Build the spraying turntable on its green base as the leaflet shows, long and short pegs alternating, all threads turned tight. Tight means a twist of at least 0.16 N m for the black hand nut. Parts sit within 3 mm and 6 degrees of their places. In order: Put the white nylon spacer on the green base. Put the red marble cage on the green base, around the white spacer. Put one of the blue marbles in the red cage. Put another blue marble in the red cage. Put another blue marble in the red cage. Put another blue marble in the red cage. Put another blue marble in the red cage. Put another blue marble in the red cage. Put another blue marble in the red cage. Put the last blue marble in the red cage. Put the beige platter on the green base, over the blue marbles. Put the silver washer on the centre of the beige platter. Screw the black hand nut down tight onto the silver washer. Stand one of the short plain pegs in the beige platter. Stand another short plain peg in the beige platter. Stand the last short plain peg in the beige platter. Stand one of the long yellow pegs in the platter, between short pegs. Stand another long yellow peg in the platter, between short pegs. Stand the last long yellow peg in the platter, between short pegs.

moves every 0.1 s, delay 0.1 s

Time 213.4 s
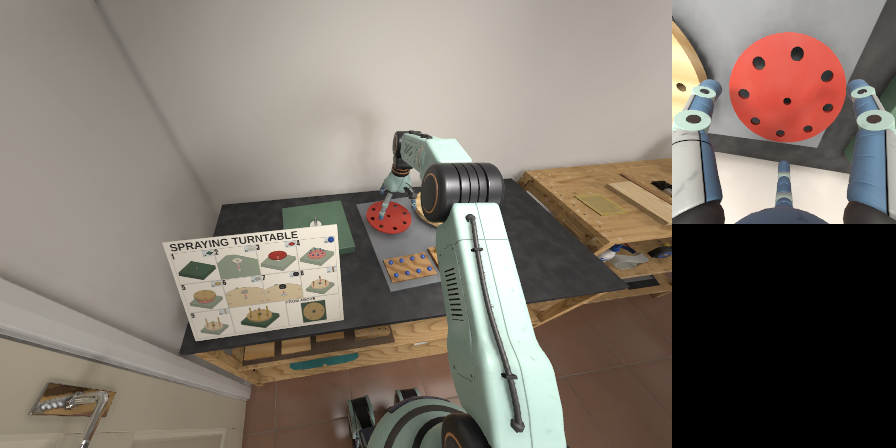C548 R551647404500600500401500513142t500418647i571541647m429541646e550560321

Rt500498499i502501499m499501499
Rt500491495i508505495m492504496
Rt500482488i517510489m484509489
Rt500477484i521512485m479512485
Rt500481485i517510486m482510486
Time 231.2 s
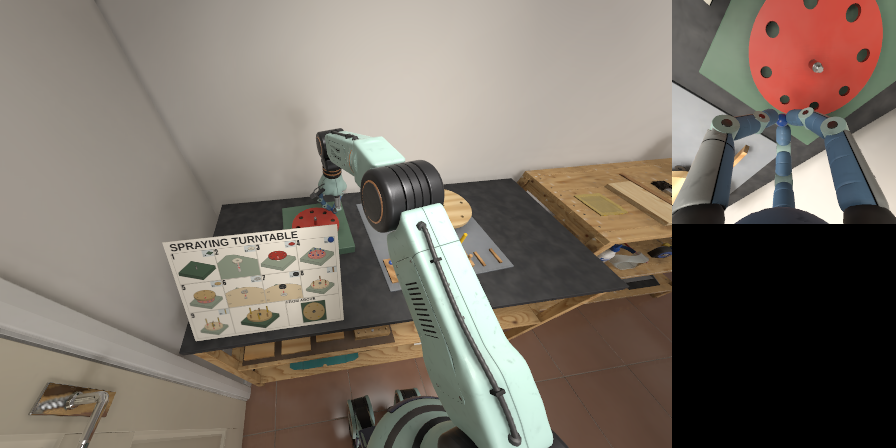C548 R494641394500600500462501592011t500484645i511505646m490505646e523556314

R499504500
R499509500
R499517501
R499522502
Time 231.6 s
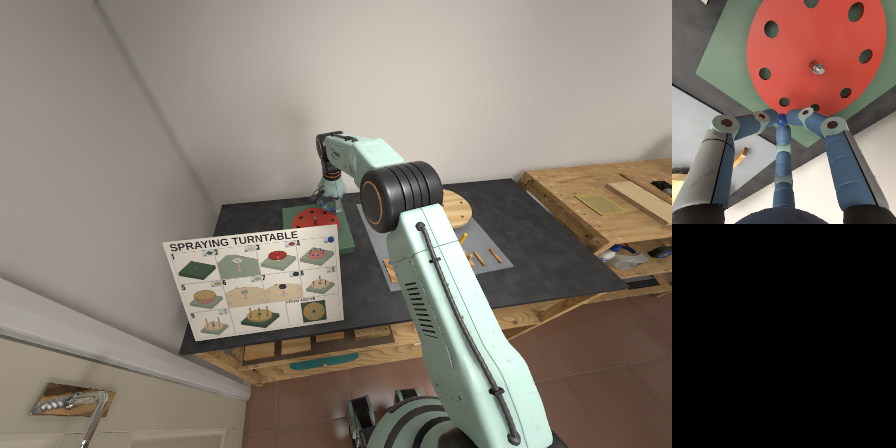C548 R494643394500600500462500592011t500484645i511505646m490505646e523557315

R499522501
R500518500
R500513500
R500509500t500504498i492498496m508497495
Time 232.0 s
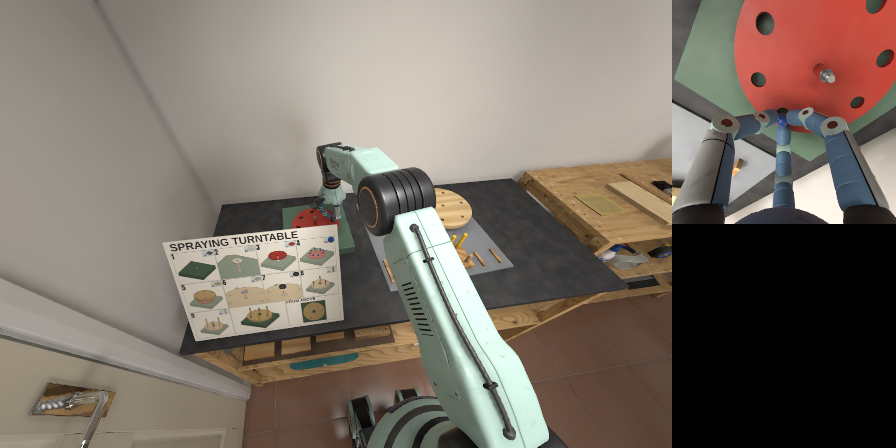C548 R494652394500600499462501592011t500484645i511505646m490505646e523561316

Rt500501500i497499499m503499499
R500501500t500499500i501500500m499501500
Rt500497500i503501500m497501500
Rt500497500i503502500m498501500
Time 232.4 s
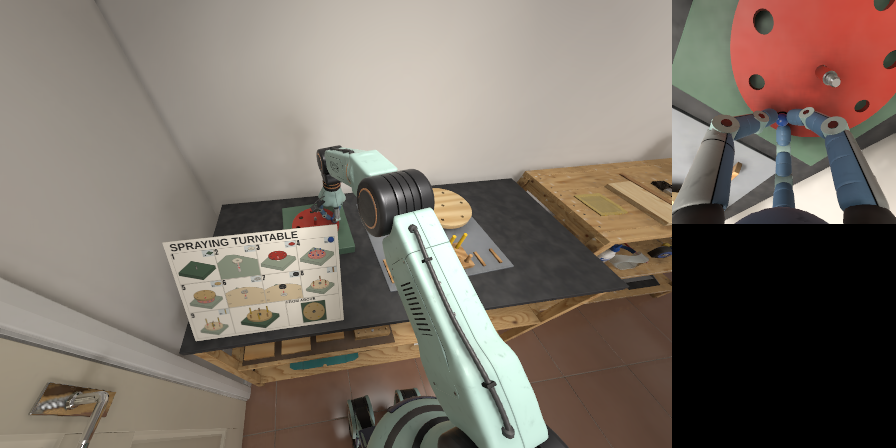C548 R494654394500600500462500592014t500483645i512506646m489506646e522562317

hold
Rt500500501i503503500m495503500
Ri503502500
Rt500500501i503502500m496503500
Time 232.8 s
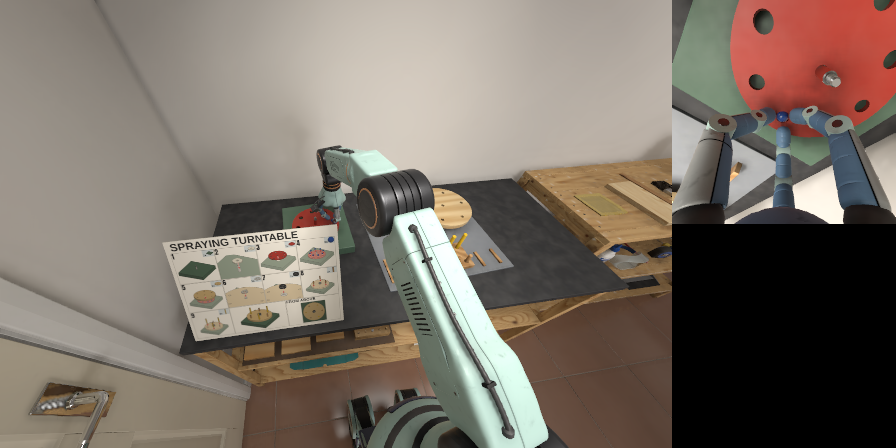C548 R494654394500600500462500592020t500480646i515508646m485508646e522562317

hold
Rt500499500
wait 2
R500494500
R501488499500501500500
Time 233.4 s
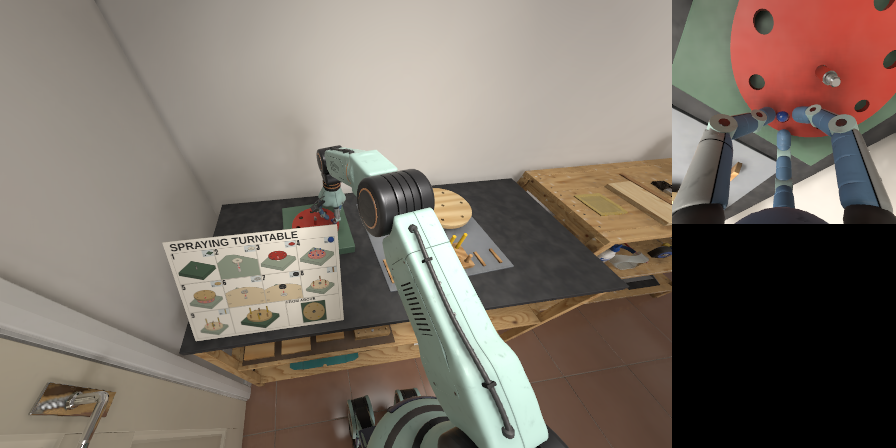C548 R494653394500600500462500592025t500480646i518510646m482510646e522562317

R507488494501506500500
R514492488500511500500
R519495483500515500500
R522499481500518500500
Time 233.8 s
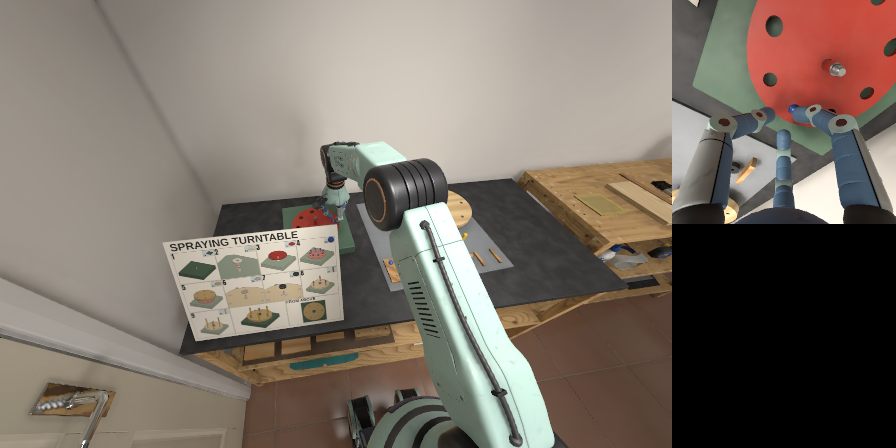C548 R498649391500600500473500596025t500480646i518510646m482510646e524555314

R524500480500519500500
R525500479500519501500
R524500479500518501500
R524500480499519500500
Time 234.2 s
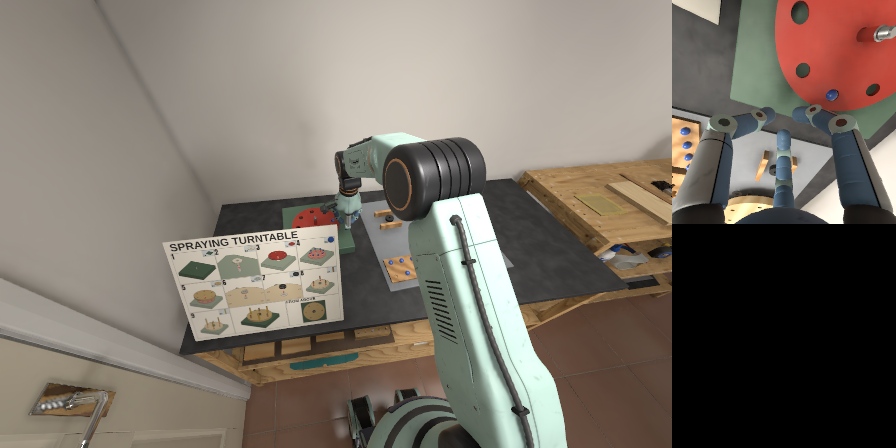C548 R508649382499600501501499600025t500480646i518510646m482510646e530544309

R523500480499519500500
R524500480499519500500
R524500479500519500500
R524500480500518500500
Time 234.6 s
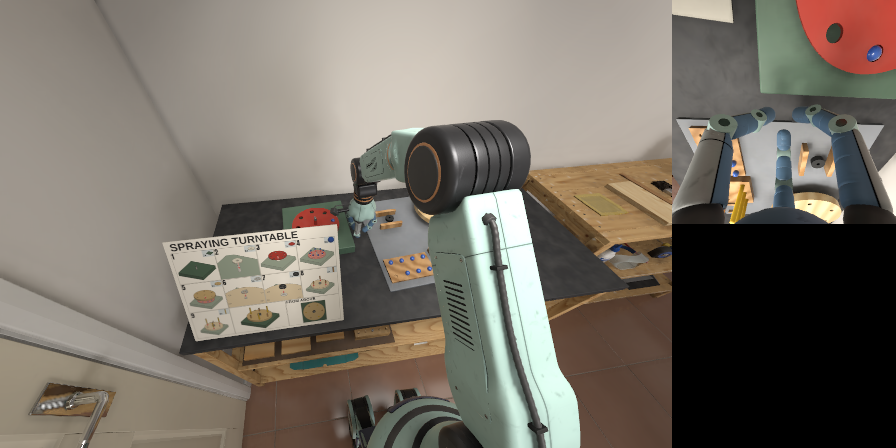C548 R519649373499600500530500595025t500480646i518510646m482510646e535536304

R524500480500518500500
R523501480499519500500
R523501480499519500500
R524500480500518500500
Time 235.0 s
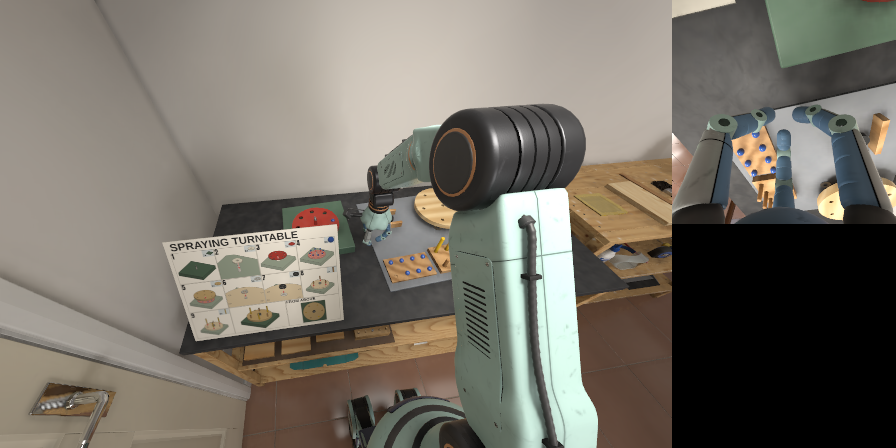C548 R529649364499600500556500583025t500480646i518510646m482510646e540530299

R524500480500518500500
R523500480499518500500
R522500481499517500500
R520501483500516499500
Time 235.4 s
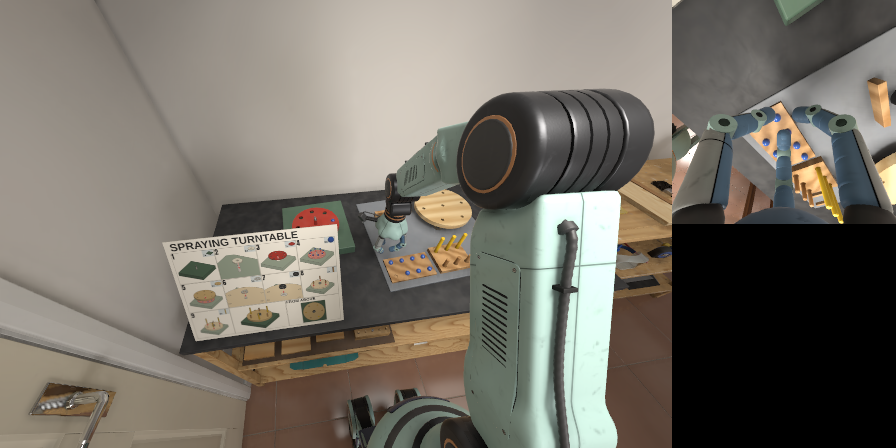C548 R540649355499600500576500565025t500480646i518510646m482510646e544525294

R514502488500511499500
R507504494500506500500
R503503498
hold
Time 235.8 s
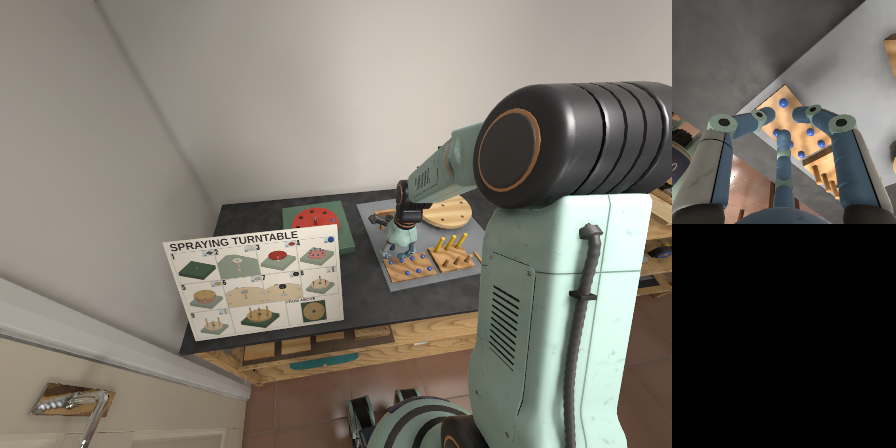C548 R545650351500600501585500553025t500480646i518510646m482510646e547523291

hold
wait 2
R500504500
R500510500499500500500
R500517500
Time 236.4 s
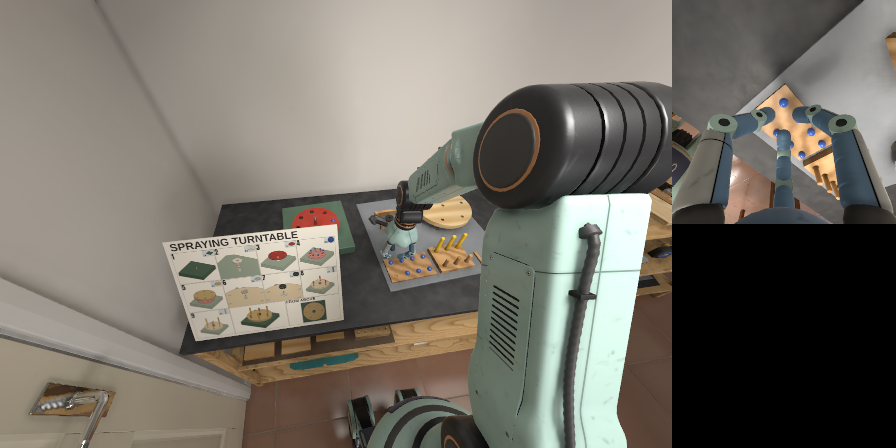C548 R545651351500600501585500553025t500480646i518510646m482510646e547523292

R500523500
R500522500
R500517500
R500513500
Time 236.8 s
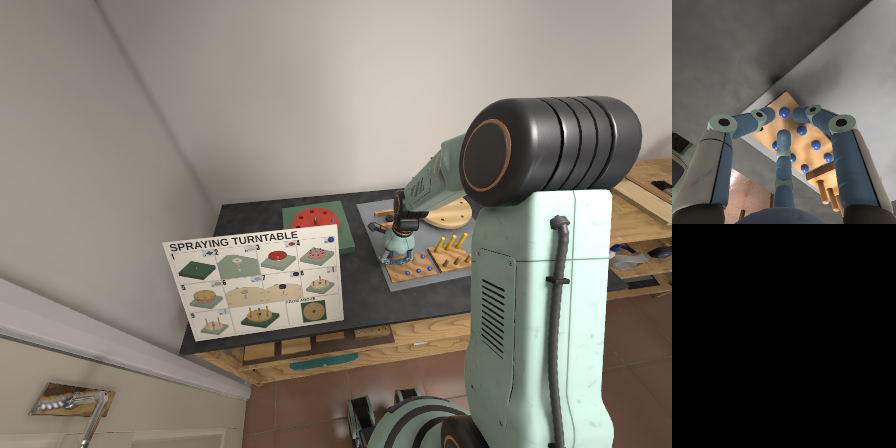C548 R545659351500600500585500553025t500480646i518510646m482510646e547528297

R500509500
R500505500
hold
Rt500504501i497499501m503498501
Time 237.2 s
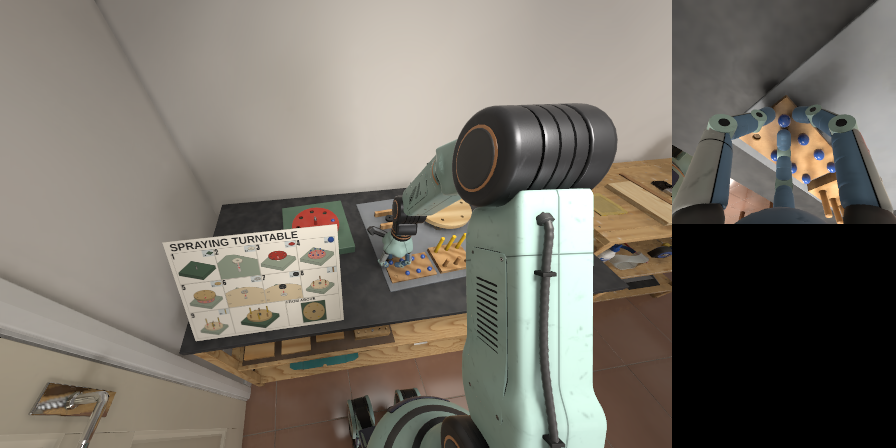C548 R545663351500600500585500553024t500480646i518510646m483510646e547530299

hold
Rt500505500i496498500m504498500
R500503500i495497500m505497500
Rt500501500i495497500m505497500
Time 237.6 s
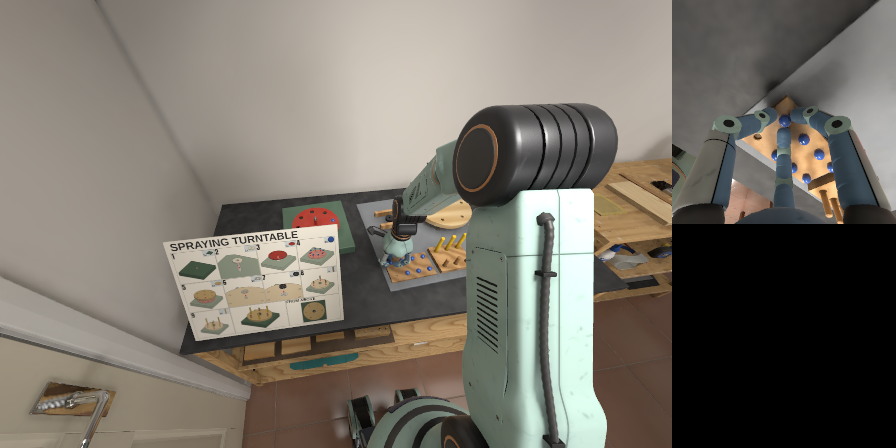C548 R545663351499600500585501553018t500483647i515508647m486508647e547530299

R501503500500500499500i499500500m505497500
Rt500502499i497499498m503499498
Rt500506497i493497496m507498496
Rt500508496i488495494m510495494
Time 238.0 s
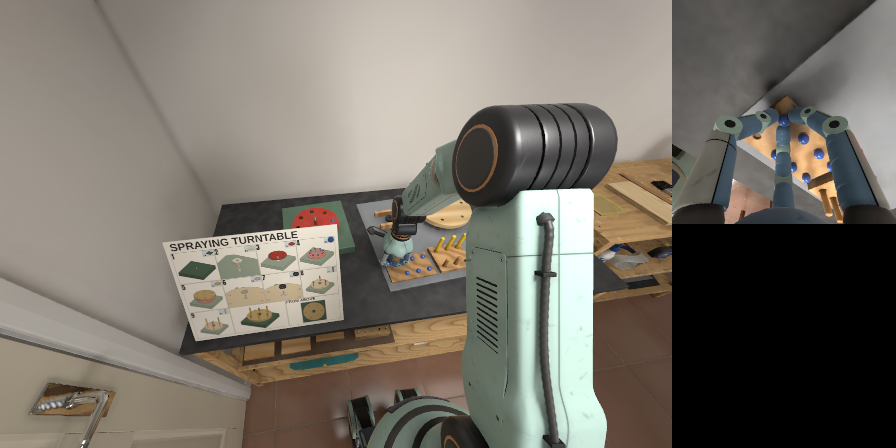C548 R545663351500600500585500553013t500485646i513507647m488506646e547530299

R500502500t500508496i488494494m511495494
Rt500506497
hold
hold
R500495499
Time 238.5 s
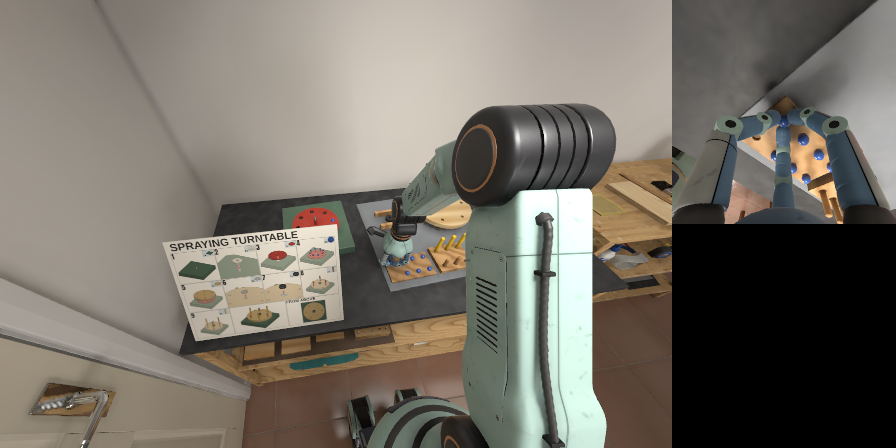C548 R545663351500600500585500553011t500487645i512506646m489505646e547530299

R499487500
R498474502
R494464505
R486460512
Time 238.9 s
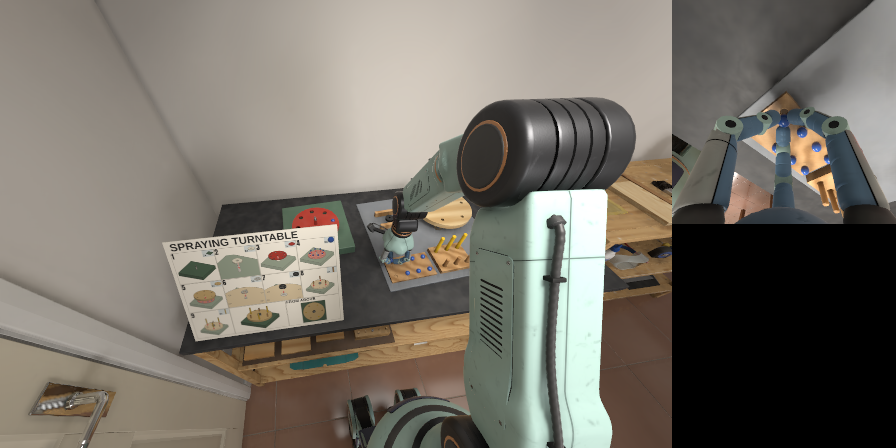C548 R545657351500600500585500553011t500486645i512506646m489505646e547527296

R478463520501500500500
R470474527501500501500
R464485532
R462494534501500501500
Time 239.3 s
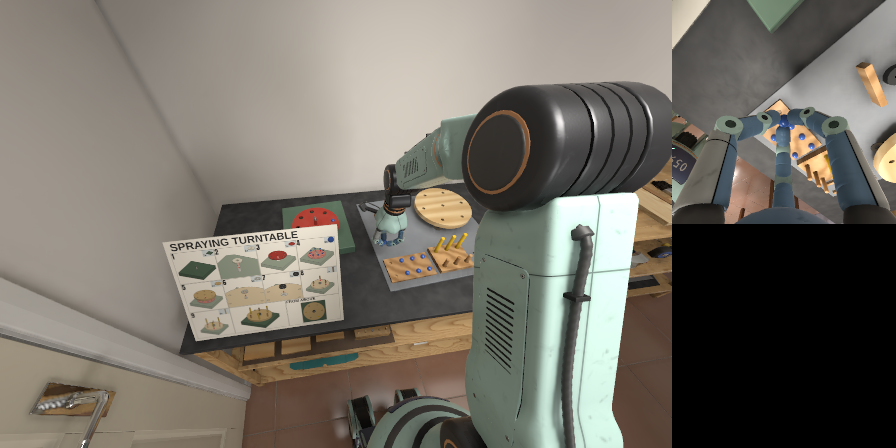C548 R535642360500600501585499553011t500486645i512506646m489505646e543523292

R461498536
R461500536502500501500
R461501535
R461501535502500501500
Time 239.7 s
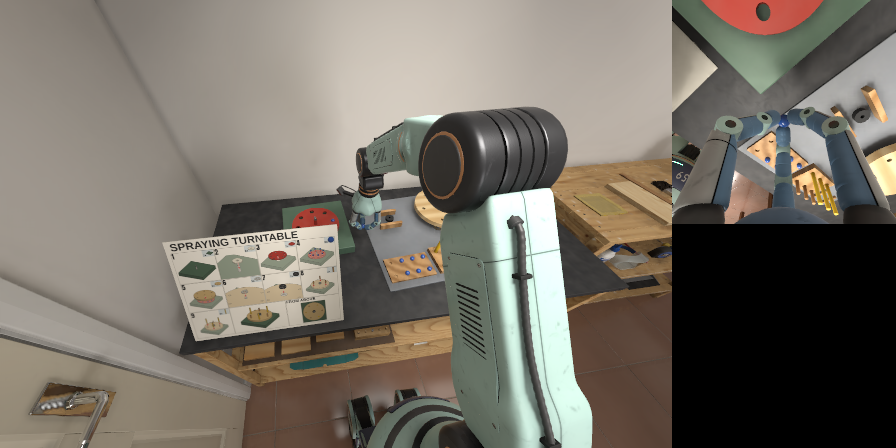C548 R518640375499600502585500553011t500486645i512506646m489505646e536532300

R461500536503500501500
R461500535
R461500535502500501500
R463501533502500501500
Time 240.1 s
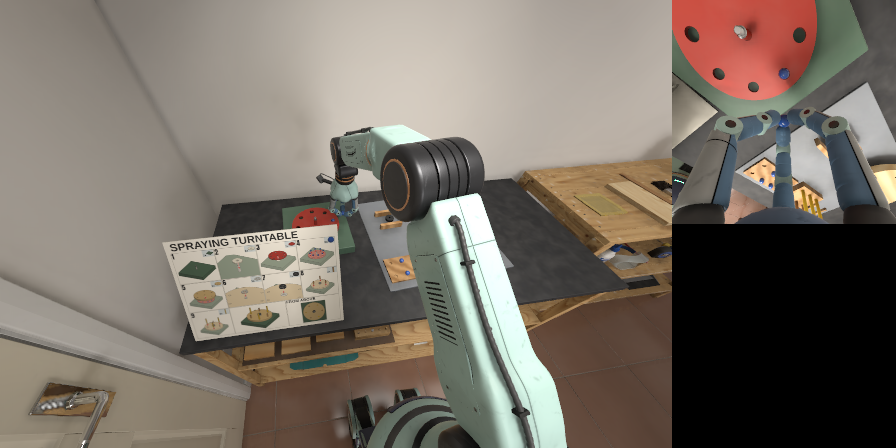C548 R501640390499600504585499553011t500486645i512506646m489505646e528546310

R469501529502500501500
R478500521502500501500
R487500512
R494500506
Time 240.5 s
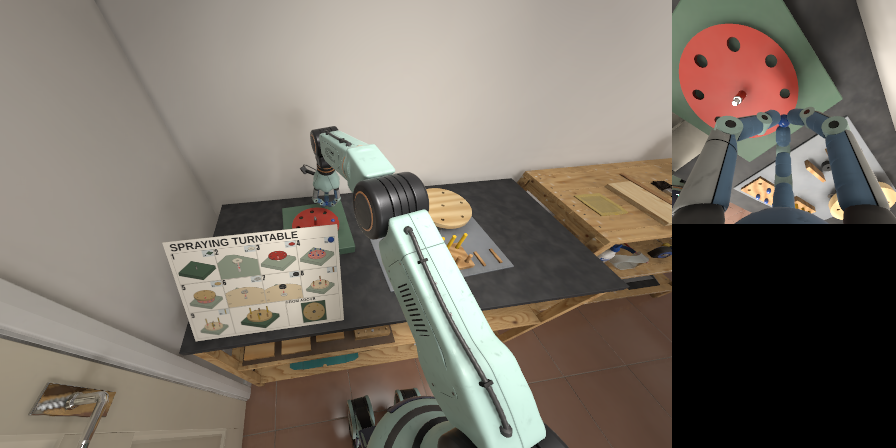C548 R488641402498600506585499553011t500486645i512506646m489505646e521565317

R498500502
hold
hold
hold
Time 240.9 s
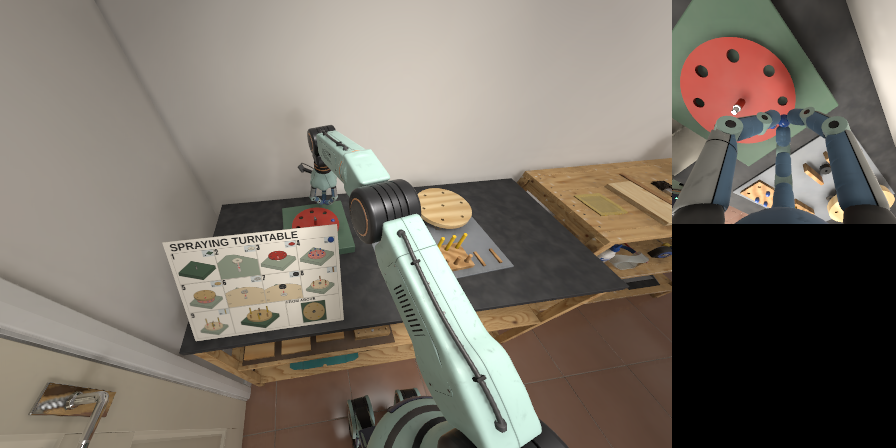C548 R486641403498600507585499553011t500486645i512506646m489505646e519568318

R500504501
R500510501i488496494m511496495
R499517501
R499521501
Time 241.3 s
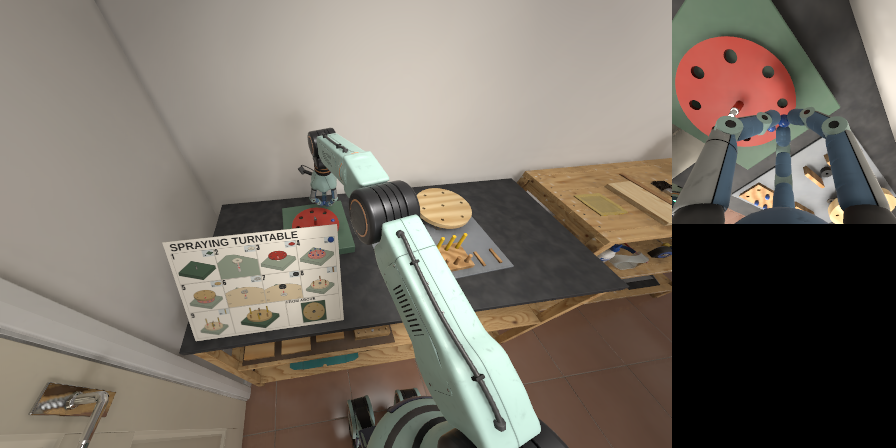C548 R486644403497600507585499553011t500487645i512506646m489506646e519569319

R499521501
R500518500
R500513500
R500508500t500504499i491496496m509497496
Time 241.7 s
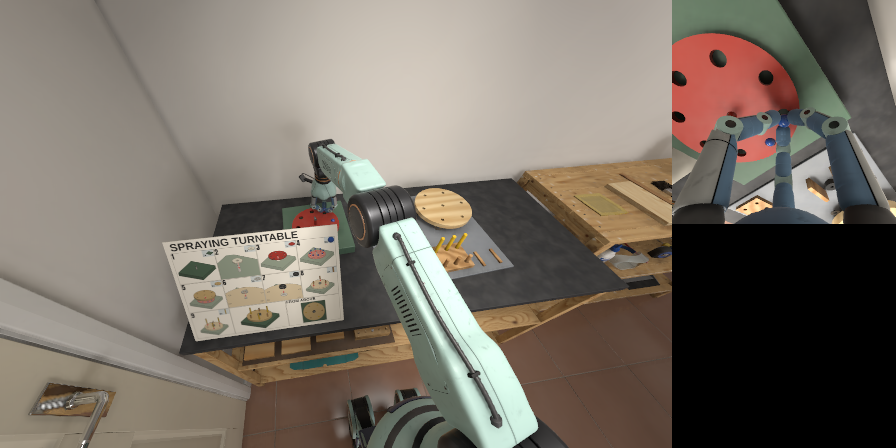C548 R486652403498600507585499553011t500487645i512507646m489506646e519573320

R500505501t500501500i497499499m503499499
Rt500499500i501501500m499501500
R500500500t500497500i503502500m497502500
Rt500496499i503502499m497502499
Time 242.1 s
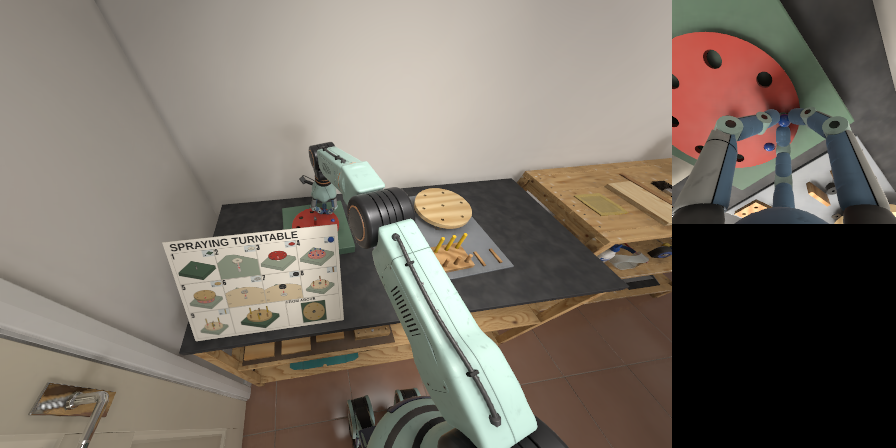C548 R486654404497600507585499553014t500485646i513507647m487506646e519574320

hold
Rt500498500i502502500m497502500
Rt500498501i502501501m497502501
Ri502501501m498502501
hold
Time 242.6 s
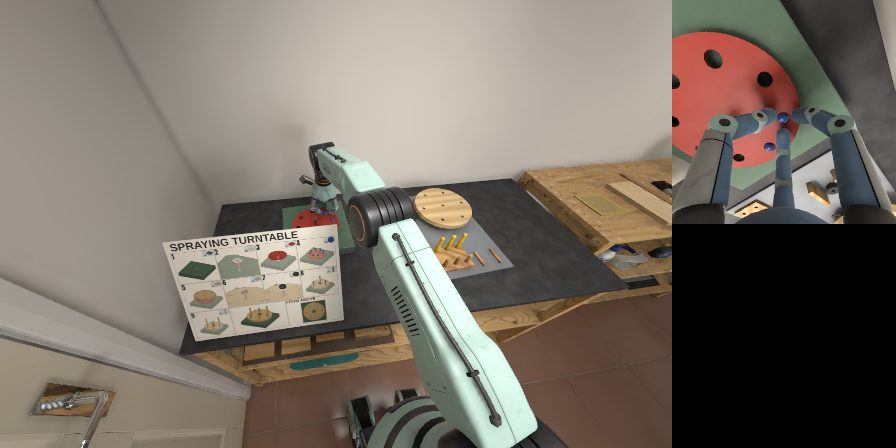C548 R486654404497600507585499553023t500481646i517510646m483509646e519574320

hold
R500494500t500499500
R502489498
R510488492500502500500
R519491483500504500500
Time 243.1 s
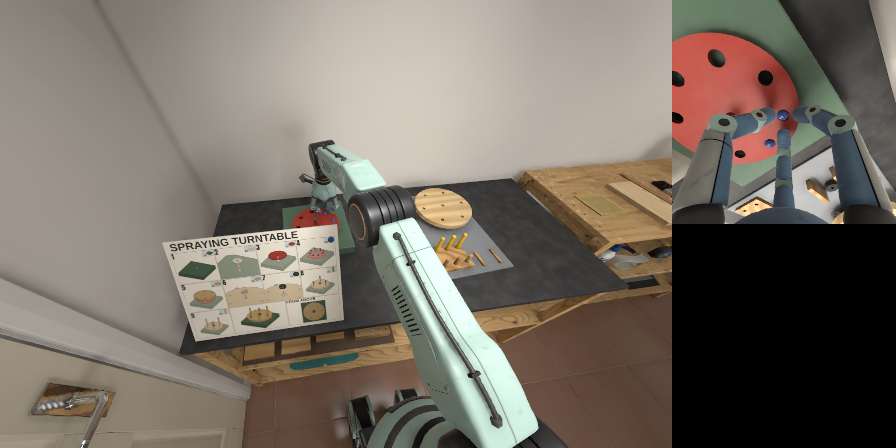C548 R486651403497600507585498553024t500480646i517510647m483510646e519572319

R529494474499505500500
R536498468498506500500
R538500466498506500500
R538500465498506500500
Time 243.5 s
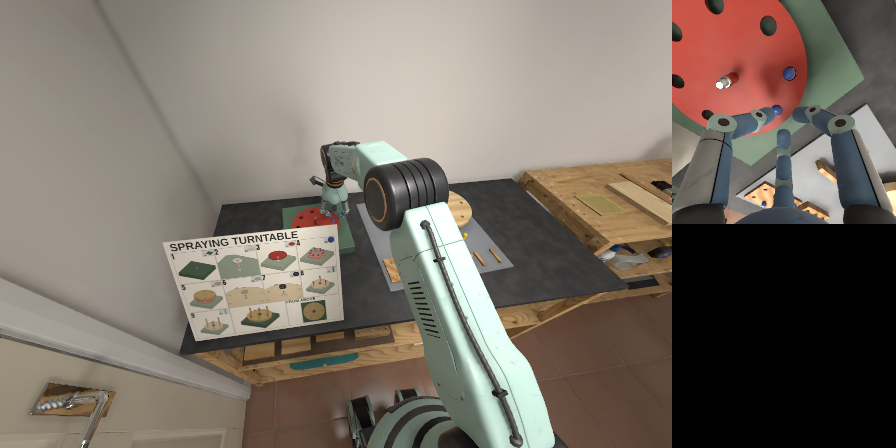C548 R497649393498600506588499547024t500480646i517510647m483510646e526553313

R538500466498506500500
R539500466498506500500
R538500466498506499500
R538501466498507499500
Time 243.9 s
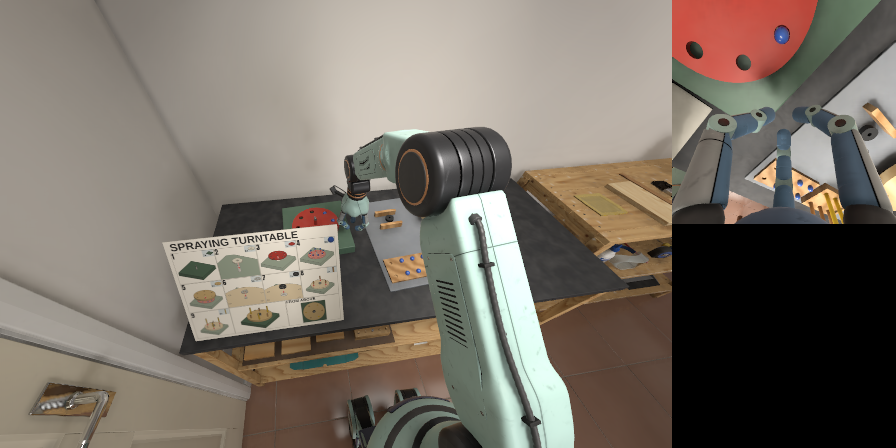C548 R514649379498600505592500538024t500480646i517510647m483510646e534538305

R538501466498507500500
R538500467498506500500
R537500467498506499500
R538500466498506499500
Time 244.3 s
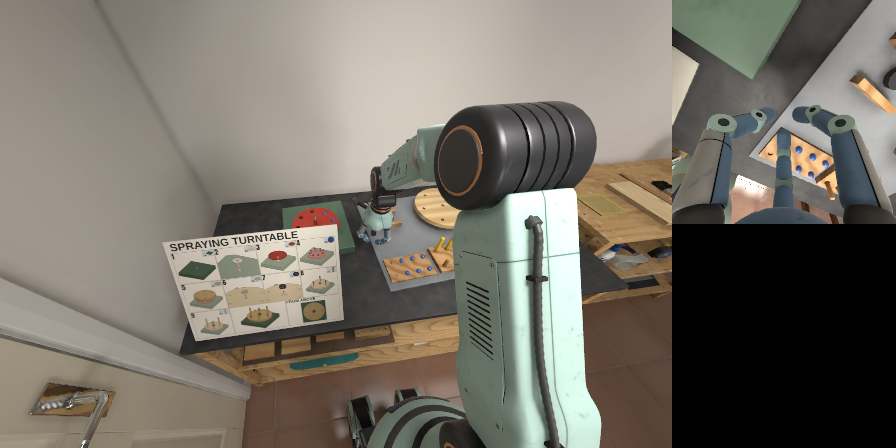C548 R531649364498600503596501529024t500480646i517510647m483510646e542528297

R537500467499506499500
R537501467499507499500
R534501469498506499500
R530501473498505499500
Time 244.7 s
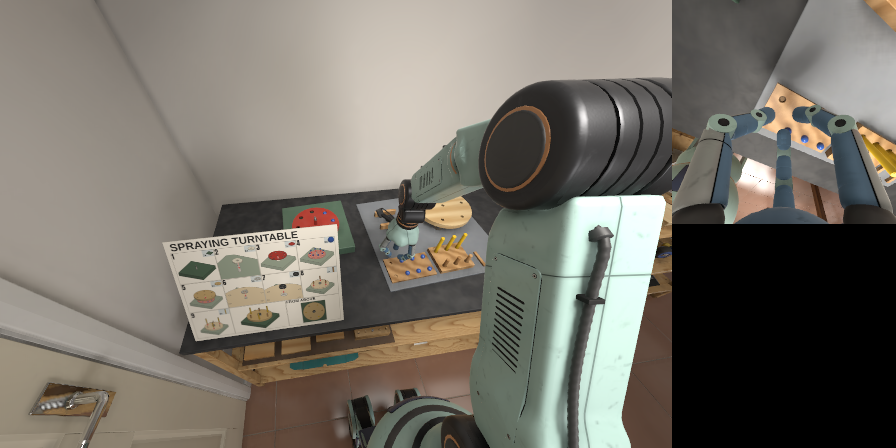C548 R548649349499600502598500519024t500480646i517510647m483510646e548521289

R520503482
R510504492499502500500
R504503497
R501501499
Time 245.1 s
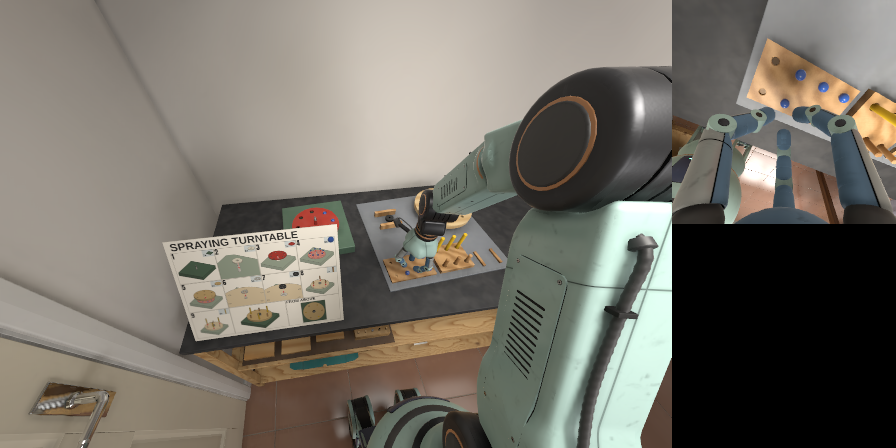C548 R557650341499600501599501514024t500480646i517510647m483510646e552519286

hold
R500500500
hold
hold
R500504501
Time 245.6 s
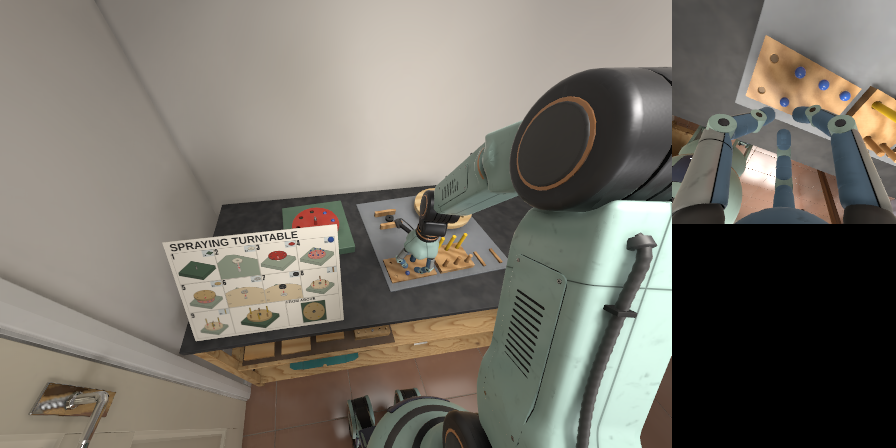C548 R557650341499600500599501514024t500480646i517510647m483510646e552519286

R500510501
R500517501500500499500
R499523501
R499521500
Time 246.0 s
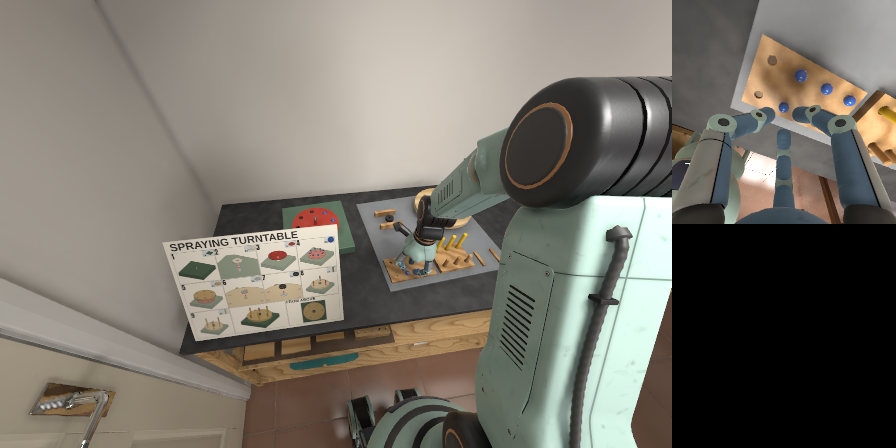C548 R557656341500600500599500514024t500480646i517510647m483510646e552521289

R500518500
R501513500
R500509500
R500505500
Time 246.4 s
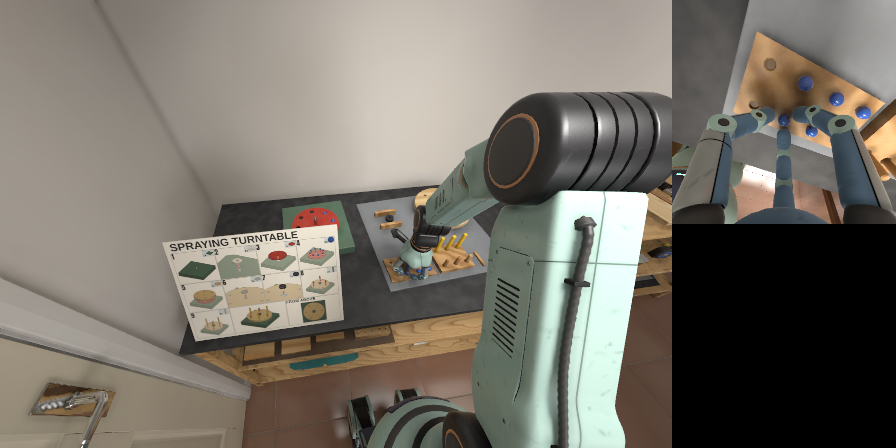C548 R557663341500600500599500514024t500480646i517510647m483510646e552526295

hold
Rt500503500i496498500m504498500
hold
hold
Rt500503500i496498500m504498500
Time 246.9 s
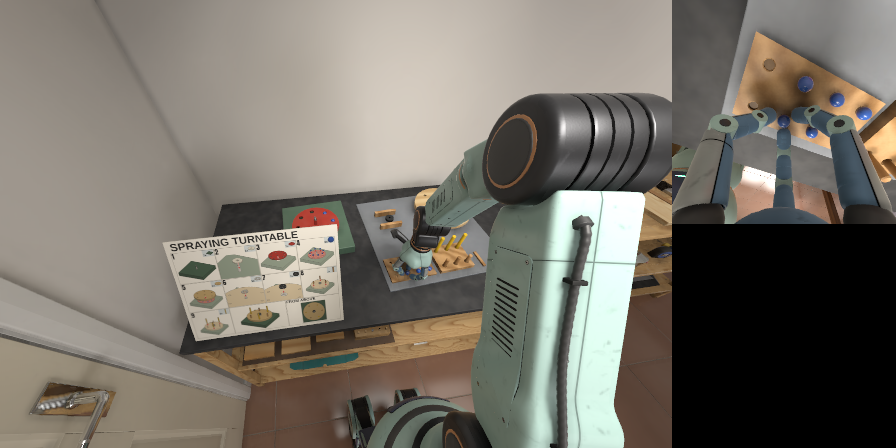C548 R557663341501600500599499514020t500482646i516509646m485508646e552526295

Rt500503501
Rt500503501i496498501m503498501
Rt500504500i496498500m499501500
Rt500505500i501500500
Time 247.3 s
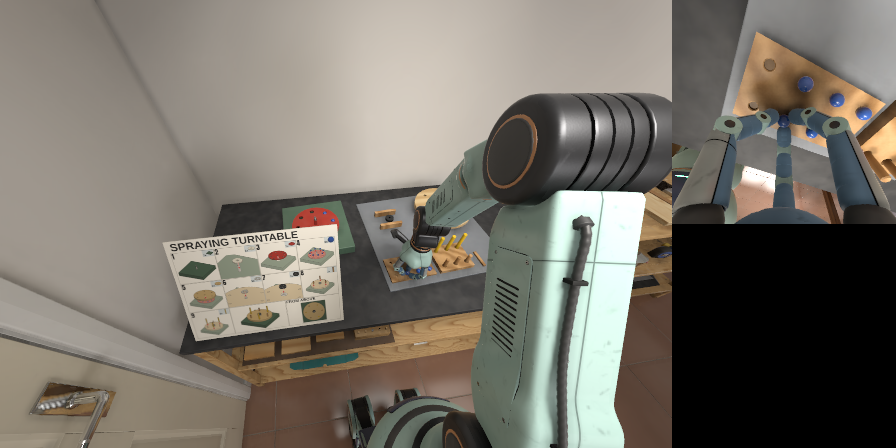C548 R557663341500600500599500514014t500485647i513508647m487507647e552526295

Rt500502499i497498498m503498498
Rt500504498i493495496m509495496
Rt500506497i488492494m513492494
Rt500507497i488493494m513493494
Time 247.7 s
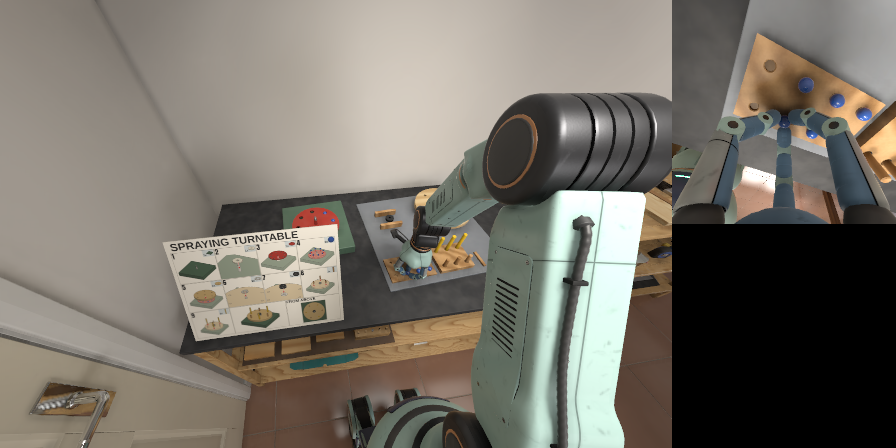C548 R557663341500600500599500514012t500487646i512507646m487507646e552526295

Rt500508496
Rm511494494
hold
hold
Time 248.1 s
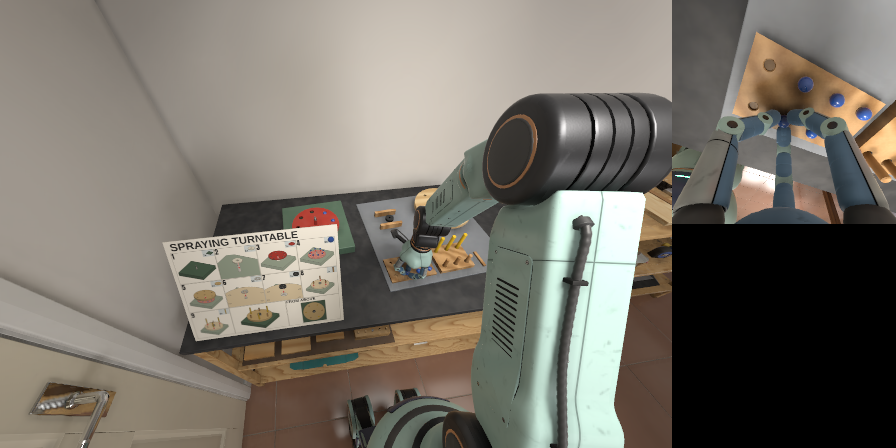C548 R557663341500600500599500514010t500487646i511506646m488506646e552526295

R500496500
R500488500
R497474501
R493462504
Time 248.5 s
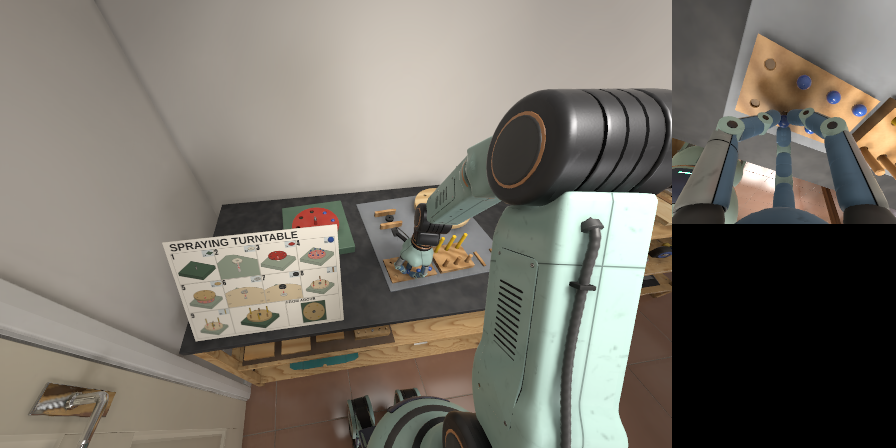C548 R557659341500600500599500514011t500487646i511506646m488506646e552525293

R484459512501499500500
R475463519501499501500
R465474526502499501500
R460486530502499501500
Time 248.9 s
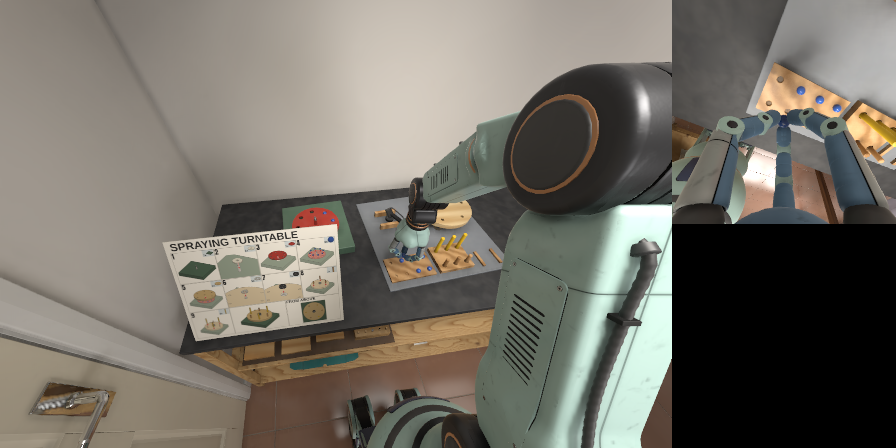C548 R549643348500600502599500515010t500487646i511506646m488506646e549518285

R457494532502499501500i488495494m512495494
R457499533502499502500
R458501532503499502500
R458500532503499502500
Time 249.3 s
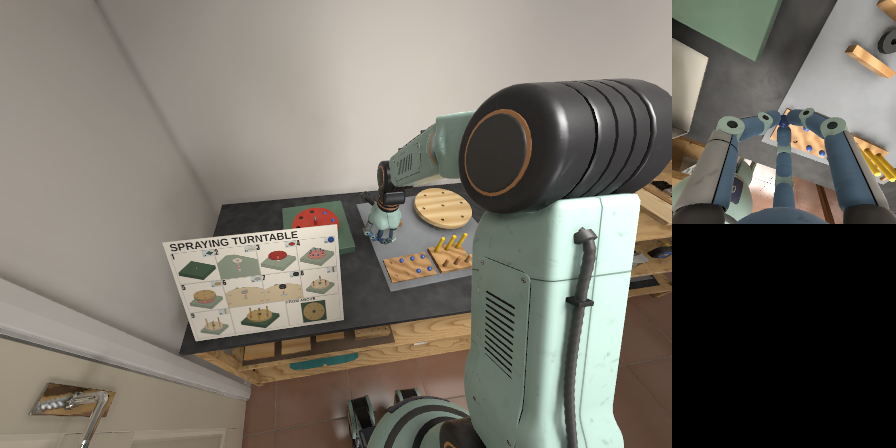C548 R530641361499600505599501516011t500487646i511507646m488507646e543522290

R458500532503499502500
R457500533503499502500
R457500533503499501500
R457500532503499501500
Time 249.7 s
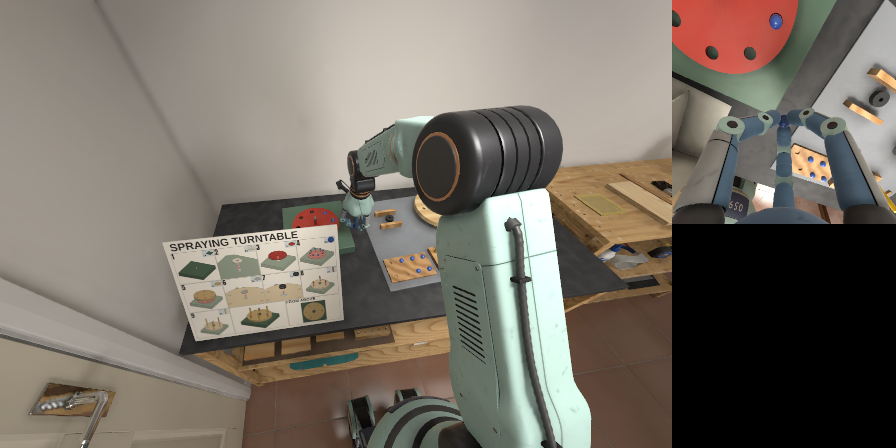C548 R511640376497600508598502518011t500487646i511507646m488507646e535530298

R458501532503499502500
R458501532503498502500
R457500533503498501500
R458500532504499501500
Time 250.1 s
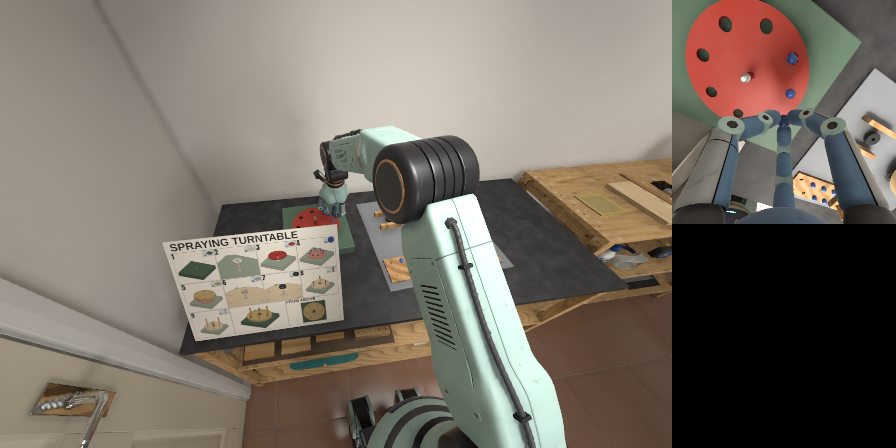C548 R492641390495599511598502520011t500487646i511507646m488507646e526542306

R460500530
R465500527503499502500t500507497i487496494m512494494
R475501520
R485500512
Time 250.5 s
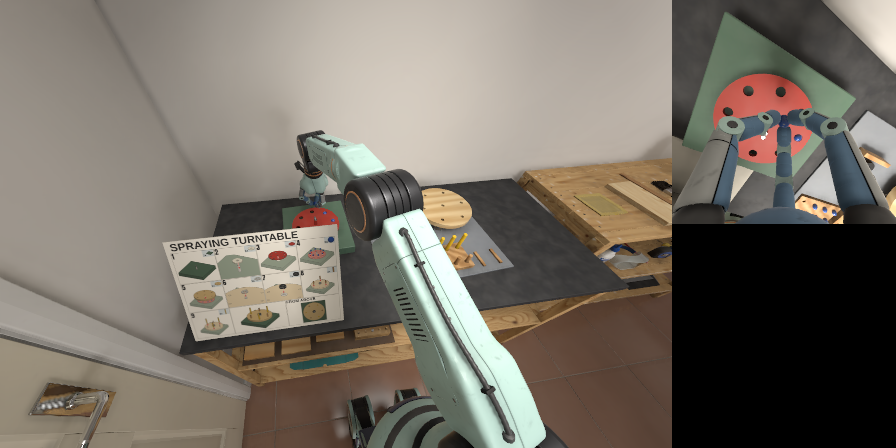C548 R476641402494599515598503521011t500487646i511507647m488507646e517560314

R493500505
R498500502501500500500
hold
hold
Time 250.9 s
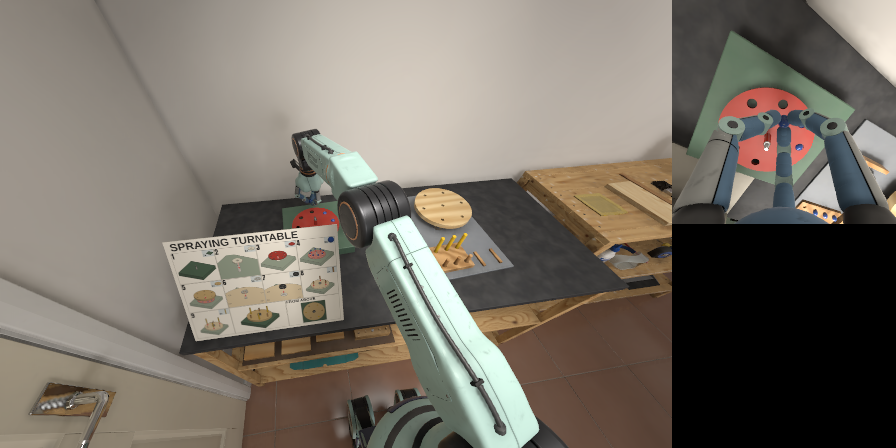C548 R473641404493599516598503522011t500487646i511507647m488507646e514568316

hold
R500504501
R500509502
R500516502
R499522502
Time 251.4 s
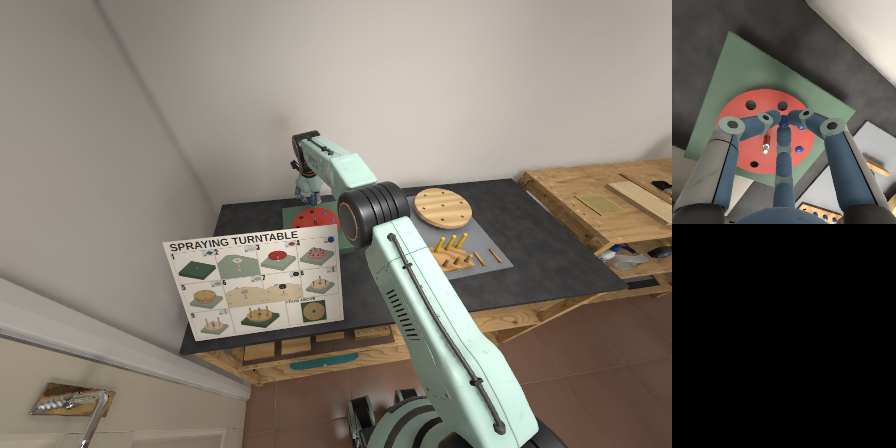C548 R473642404493598516598503522011t500487646i511507647m488507646e514569316

R499521502
R500516501
R500512500
R500509500t500505497i491496495m510496495
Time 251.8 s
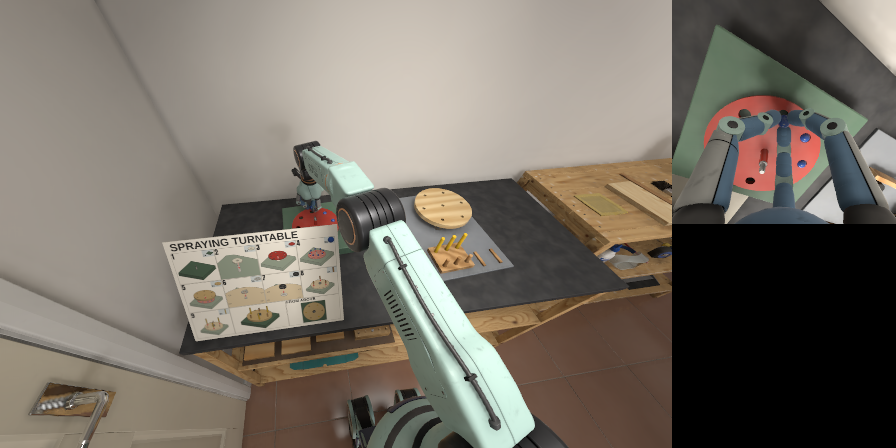C548 R473651405493599516598503522011t500487646i511507647m488507646e514573317

Rt500502499i497499498m503499498
Rt500499500i501501500m499501500
R500500500t500497500i503502500m497502500
Rt500495500i504502500m496502500
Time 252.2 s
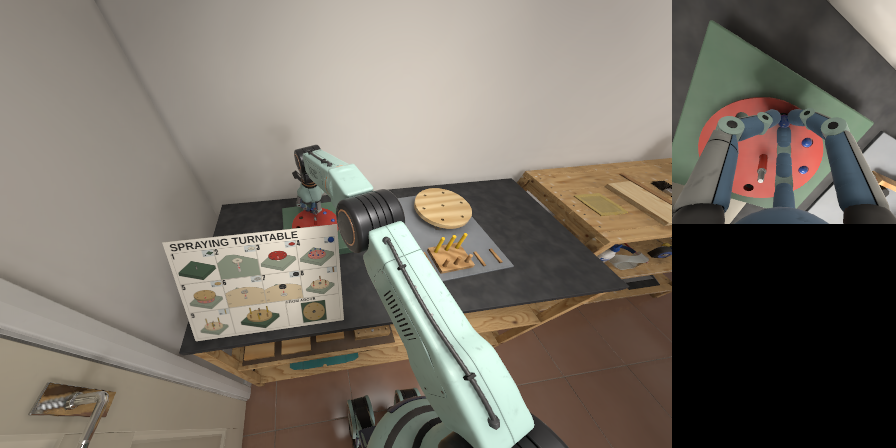C548 R473653405493598516598503522013t500486646i512508647m487508647e514574318

Rt500494500i506503500m495503500
Ri504502500m497502500
hold
Ri501500500
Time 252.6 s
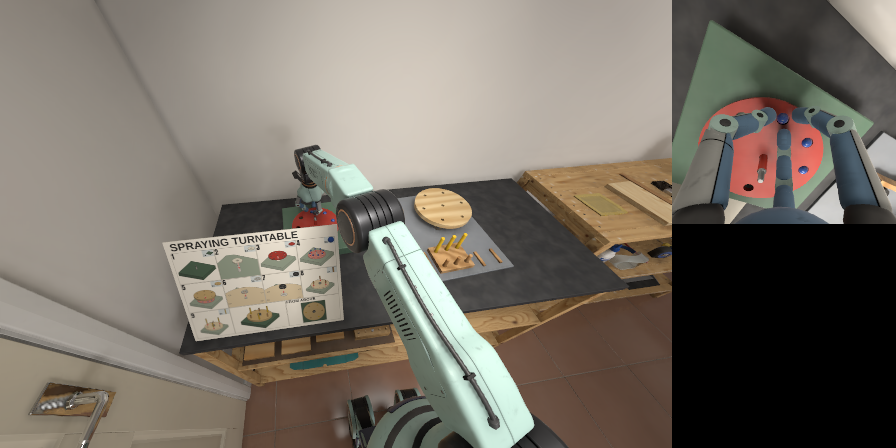C548 R473653405493598516598503522024t500480646i517510647m483510647e514574318

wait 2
R500494500
R501487499
R509481494500499500500
R519478488499497499500
